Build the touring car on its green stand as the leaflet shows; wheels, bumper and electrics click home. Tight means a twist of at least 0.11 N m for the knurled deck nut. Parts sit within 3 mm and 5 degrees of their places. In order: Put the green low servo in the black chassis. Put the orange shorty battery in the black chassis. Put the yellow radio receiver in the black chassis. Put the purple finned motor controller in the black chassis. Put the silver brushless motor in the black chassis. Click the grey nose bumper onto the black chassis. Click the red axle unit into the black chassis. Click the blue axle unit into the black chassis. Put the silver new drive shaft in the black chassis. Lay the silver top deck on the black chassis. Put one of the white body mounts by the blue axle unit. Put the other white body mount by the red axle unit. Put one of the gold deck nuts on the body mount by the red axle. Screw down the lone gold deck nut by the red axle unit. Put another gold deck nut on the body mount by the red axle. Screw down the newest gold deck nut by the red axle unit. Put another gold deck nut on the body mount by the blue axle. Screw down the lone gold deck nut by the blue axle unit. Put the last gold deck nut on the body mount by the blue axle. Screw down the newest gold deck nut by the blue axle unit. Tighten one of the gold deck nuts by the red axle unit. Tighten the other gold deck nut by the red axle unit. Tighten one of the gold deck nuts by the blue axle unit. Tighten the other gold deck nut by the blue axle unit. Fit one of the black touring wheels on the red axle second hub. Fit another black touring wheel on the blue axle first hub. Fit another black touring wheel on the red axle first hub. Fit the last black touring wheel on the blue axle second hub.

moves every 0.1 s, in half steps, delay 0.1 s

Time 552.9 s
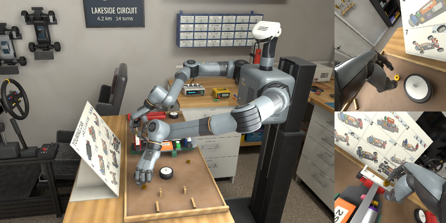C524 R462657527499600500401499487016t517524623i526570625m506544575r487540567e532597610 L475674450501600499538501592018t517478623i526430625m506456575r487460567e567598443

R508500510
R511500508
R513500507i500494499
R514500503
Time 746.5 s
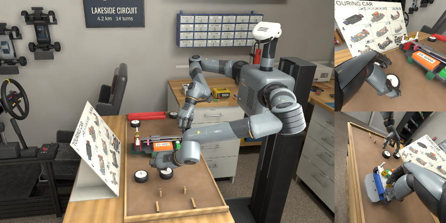C524 R523658533500600499440499420009t517534622i525560623m506558622r487542557e544597644 L497670472507582556599499488078t517501623i528406625m506406625r487460566e595590427

R495500497500536500500
R495500497502538500500e484506478
R494500499502540500500
R494500499500540500500
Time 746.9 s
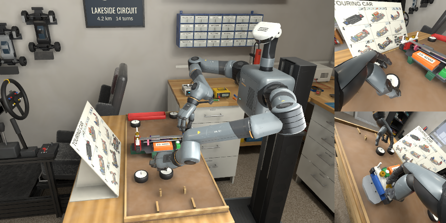C524 R524658533500600499424499435009t515534622i525559623m506559622r486543556e542599641 L497670472507582556599499488078t517501623i528406625m506406625r487460566e595590427

R494500499500540502500
R494500501500540502500t508531486
R494500501502540500500
R494500501502540500500
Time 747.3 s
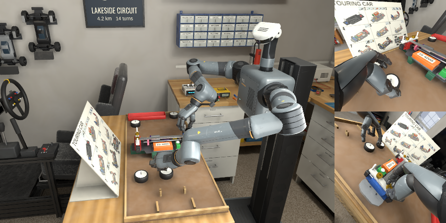C524 R523658533500600499409499459008t514534622i525559623m506559622r486543556e539601636 L497670472507582556599499488078t517501623i528406625m506406625r487460566e596590427

R494500501500540500500e487504465
R494500501500540500500
R493500503502542500500t510531486m500489495
R495500503502542502500
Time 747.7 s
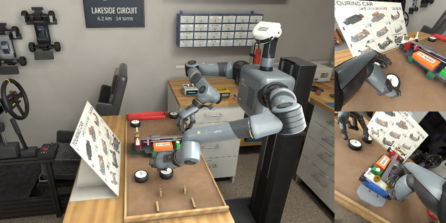C524 R523658533500600499401500486008t513534622i525558623m506560623r486543556e536603628 L497670472507582556599499488078t517501623i528406625m506406625r487460566e595590427

R496500501500534502500
R496500501500524500500t512531485m500488495
R495500503500518500500
R500500502500494500500
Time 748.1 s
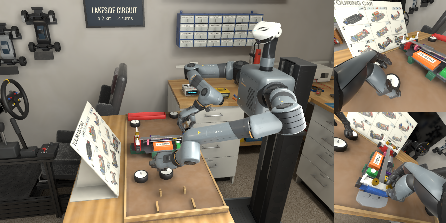C524 R523658533500600499401500511009t513534622i525558623m506560623r486543556e535605622 L497670472508582556599499488078t517501623i528406625m506406625r487460566e595590427

hold
hold
hold
hold
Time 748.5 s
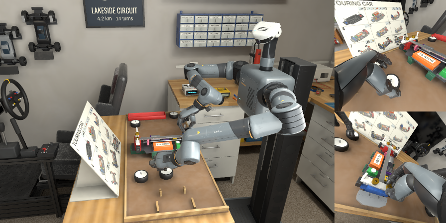C524 R523658533500600499400500506009t516534622i525559623m506560623r486543556e535605623 L497670472508582556599499488078t517501623i528406625m506406625r487460566e595590427

R496500501500510500500
R493500503500518500500
R493500503502522500500
R494500501502518502500t508524490i499490496m500491496e495490485
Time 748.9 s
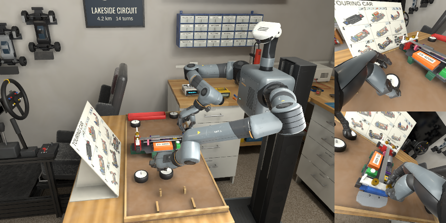C524 R523658533500600499401500512009t516534622i525559623m506560623r486543556e535606622 L497670472507582556599499488078t517501623i528406625m506406625r487460566e595590427

R494500501500494502500t503509498i500496499m500497499
R494500501500470500500t500499500i500501500m500501500e505480527
R496500501500474500500i500502500
R496500501500490500500t500500499i500503500m500503500
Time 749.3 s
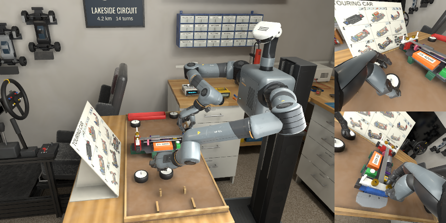C524 R523658533499600499400499507011t515532623i525559623m506560623r486543556e535603622 L497670472507582556599499488078t517501623i528406625m506406625r487460566e595590427

Rt500500499i500503500m500503500
R498498500t501496500i501506501m500506501r500499502
Rt501493500i501507501m500507501r500499505
Rt502493501i501506501m500506501r500499505
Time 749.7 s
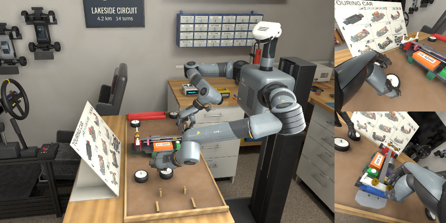C524 R522658533499600499400499503018t515528623i525563624m506563623r486543556e535602624 L497670472508582556599499488078t517501623i528406625m506406625r487460566e595590427

Rt501496501i500504501m500504501r500499505
Rr500499505
R502498500t500501500i500502500m500502500r500499504 L500502500
R502488500m500501500r500499504 L500514498
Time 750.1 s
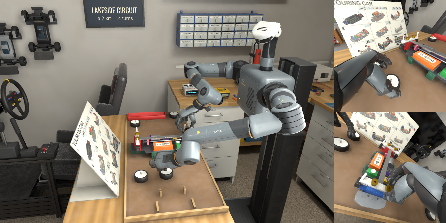C524 R522657533499600499400499503031t517522624i526570625m506569624r487541563e535602624 L497670472508582556599499488078t517501623i528406625m506406625r487460566e595590427

R500476502 L503528496
R500460502 L503536496
R495450503 L500534498
R478456518e505472524 L500530502
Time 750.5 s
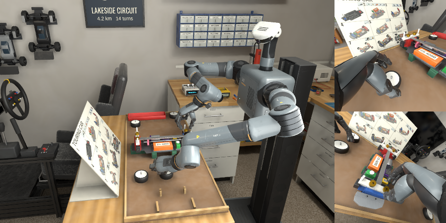C524 R522653534499600499400499503031t517523623i526571625m506570624r487540567e535600624 L498675471508582556599499488078t517501623i528406625m506406625r487460566e594592428

R458472536e512476543 L500522500t500496500i500502500m500503500
R436484556e522482562 L502512502t500490500i499507500m500508500
R421492570 Lt500487500i499511500m500512500
R411496576 Lt500488500i499510500m500512500
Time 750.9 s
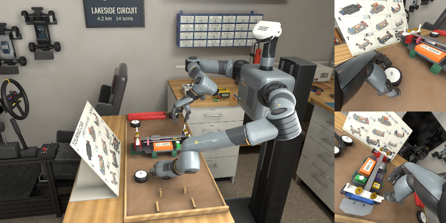C524 R514646540499600500400499503031t517523623i526571625m506570624r487540567e538595632 L498680471508582557599499488072t517497623i528408625m506409625r487460566e593595428

R409500576 L500500500500500500500t500495500i499509500m500505500
R409508577 Li500499500m500501500
R411514576e528498544 Lt501489500i500502500m500503499r500500498
R423518566e522496533 Lt501481499i500505500m500507499r500500497
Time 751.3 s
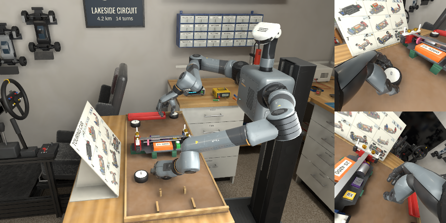C524 R494646557499600500400499503031t517523623i526571625m506570624r487540567e545595645 L497680471507582556599500488059t517492623i527416625m506416625r487460566e593596428

R438522555 Lt501480498i499508499m500509498
R463526533 Li499509499m500511498r500500497
R483522515 Lr500500497
R495514503
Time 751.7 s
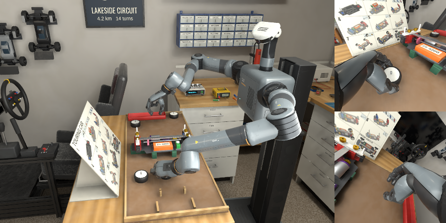C524 R481651568499600500400499503031t517523623i526571625m506570624r487540567e548596650 L497680472507582556599500488057t517489624i527415625m506415624r487460563e593595428

Lr500500497
hold
hold
R500500500 L500490500r500499498
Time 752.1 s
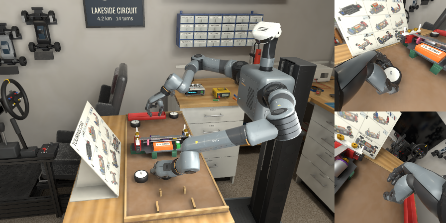C524 R480653569499600500400499503031t517523623i526571625m506570624r487540567e548596650 L497680471507582556599500488057t517489624i527416625m506415624r487459560e593595428

L502482500498500502500
L501478504489506502500
L500482508479512504500r500499498
L499486514464518507500
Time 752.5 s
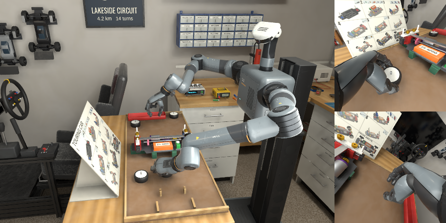C524 R480653569499600500400499503031t517523623i526571625m506570624r487540567e548596650 L498677472508585552599500485057t517489624i527416625m506415624r487459558e594593428

L501490516453522509500
L500490520449526512500e483460513
L502492521448528516500
L504494521447528520500
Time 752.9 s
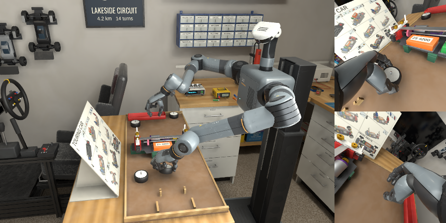C524 R480653569499600500400499503031t517523623i526571625m506570624r487540567e548596650 L498675474507598519595499468057t517489624i527416625m506415624r486458556e591585430

L506496520446528524500
L504498519447530528500
L504500519449530531500
L506500522452530533500
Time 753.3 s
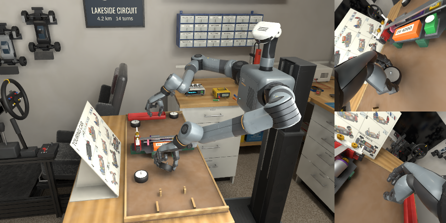C524 R480653569499600500400499503031t517523623i526571625m506570624r487540567e548596650 L498674477489597481586499448057t517489624i527416625m506415624r486458556e591586430

L506502520454530536500
L507506518454530538500
L507508516458530538500
L505510513464526536500
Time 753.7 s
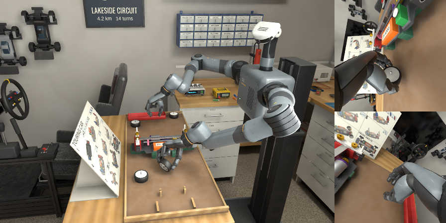C524 R480653569499600500400499503031t517523623i526571625m506570624r487540567e548596650 L499674481458579456572500431057t517489624i527416625m506415624r486458556e591592429

L504512509471522533500
L503512507479516522500
L503514505487508512500
L500508500494504507500
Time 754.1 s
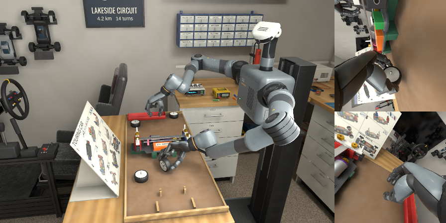C524 R480653569499600500400499503031t517523623i526571625m506570624r487540567e548596650 L499676483437560450562499421057t517489624i527416625m506415624r486458556e592599428

L500504500
hold
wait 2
Lt501489499i500504500m500506499
Lt500499500i500501500m500501500
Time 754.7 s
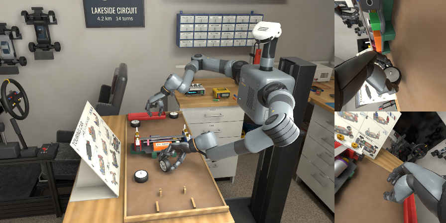C524 R480653569499600500400499503031t517523623i526571625m506570624r487540567e548596650 L499677483435558450561500421057t516489624i527416625m506415624r486458556e592601428

Lt500501500i500499500m500499500
Lt500501500i500498500m500498500
Lt500501500i500498500m500498500
Lt500502500i500497500m500497500
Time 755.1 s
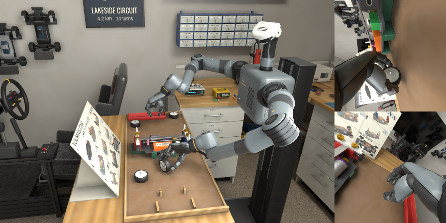C524 R480653569499600500400499503031t517523623i526571625m506570624r487540567e548596650 L499677483435558450561500421061t515491623i527414625m506413624r486458556e592601428

Lt501509500i501493500m500492500r500501503
Lt501509500i501493500r500502506
Lm500496500r500503507
Lm500499500r500501506
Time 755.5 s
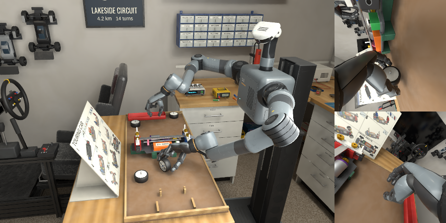C524 R480653569499600500400499503031t517523623i526571625m506570624r487540567e548596650 L499677483435558450561500421075t516499624i528407625m506406624r487459560e592601428

Lr500500505
hold
hold
hold
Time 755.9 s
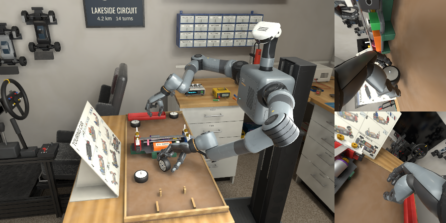C524 R480653569499600500400499503031t517523623i526571625m506570624r487540567e548596650 L499677483435558450561500421078t516500623i528407625m506406624r487460566e592601428

Le513518496
Le522536494
Le526544495
Le525544497
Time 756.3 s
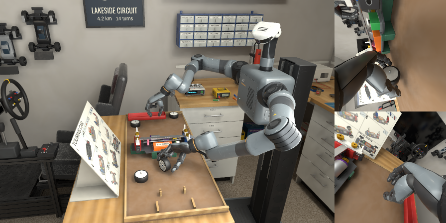C524 R480653569499600500400499503031t517523623i526571625m506570624r487540567e548597650 L499677483436558450561500421078t516500623i528407625m506406624r487460566e594604427

L502502498e529546498
Le529546500
Le528548502
Le527552506
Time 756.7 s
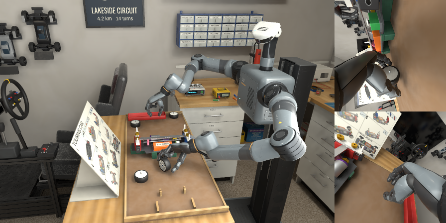C524 R480653569499600500400499503031t517523623i526571625m506570624r487540567e548596650 L499677483435558450561500421078t516500623i528407625m506406624r487460566e600614427

Le529554508
Le530556512
Le531560517
L500502498498498500500e527552516
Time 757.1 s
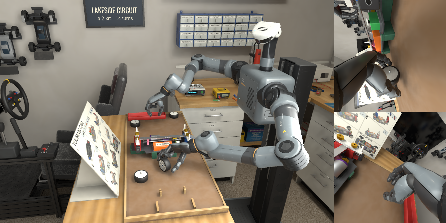C524 R480653569499600500400499503031t517523623i526571625m506570624r487540567e548596650 L499677483435558450561500421078t516500623i528407625m506406624r487460566e606625428

Le514528509
L500500500
hold
hold
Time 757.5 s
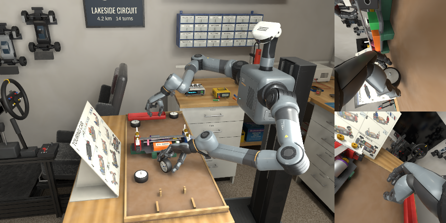C524 R480653569499600500400499503031t517523623i526571625m506570624r487540567e548596650 L499677483436558449561499421078t516500623i528407625m506406624r487460566e610632430

hold
L502498500
L509492506
L514486511
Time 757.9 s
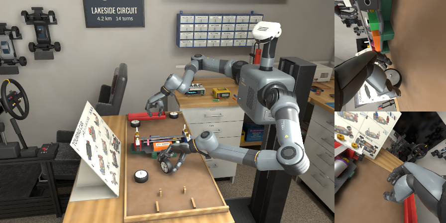C524 R480653569499600500400499503031t517523623i526571625m506570624r487540567e548596650 L499677483436557449561499421078t516500623i528407625m506406624r487460566e610632430

L518478514
L518474514503500496500t501499500i500501500
L507472506511500488500t501495500i500503500m500503500
L496472499519502477500t500499500i500501500m500502500
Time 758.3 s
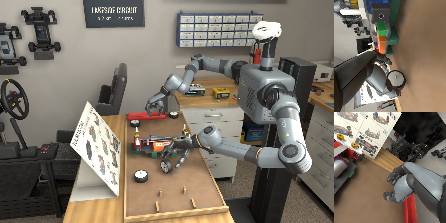C524 R480653569499600500400499503031t517523623i526571625m506570624r487540567e548596650 L503672486437560450561499421077t517500623i528407625m506406624r487460566e610630429

L487472495527502467500
L483472493533500458500
L484474491536500454500e459410492
L484476489536500452500e464424497
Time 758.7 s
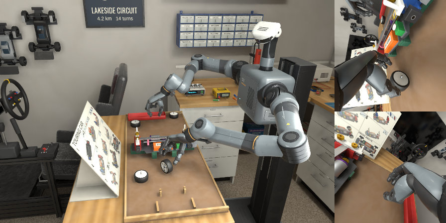C524 R480653569499600500400499503031t517523623i526571625m506570624r487540567e548596650 L500667484455582465561499421075t516499623i528408625m506408624r487460566e605616426

L484476489538500453500e462450505
L484480491538500453500e457472510
L482482490538500453500e452498515
L481484492540500451500e447516520
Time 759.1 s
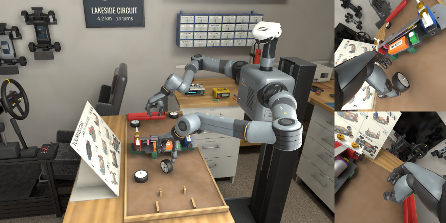C524 R480653569499600500400499503031t517523623i526571625m506570624r487540567e548597650 L497663482491599492561499421075t516499623i528408625m506408624r487460566e594604427

L481488492541500449500e437526528
L481490492539500449500e432528535
L485494493536500454500
L487500495530500463500
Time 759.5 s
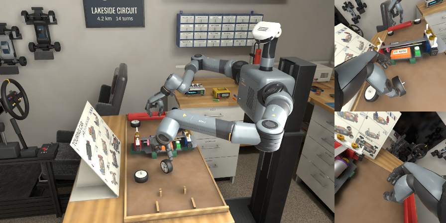C524 R480653569499600500400499503031t517523623i526571625m506570624r487540567e548596650 L494661481524596517561499420075t516499623i528408625m506408624r487460566e584609432

L493508496520500473500
L496512497511500484500
L498510498506500493500
hold
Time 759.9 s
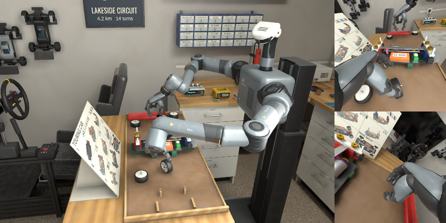C524 R480653569499600500400499503031t517523623i526571625m506570624r487540567e548596650 L493663481540587530560500420075t516499623i528408625m506408624r487460566e575613439

hold
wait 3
L500500498
hold
L500500498
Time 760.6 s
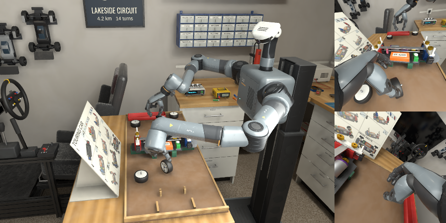C524 R480653569499600500400499503031t517523623i526571625m506570624r487540567e548596650 L493663480540587530560500420075t516499623i528408625m506408624r487460566e575613439

hold
hold
L505492495500498498500
L512488490498496498500
L515496489498494500500
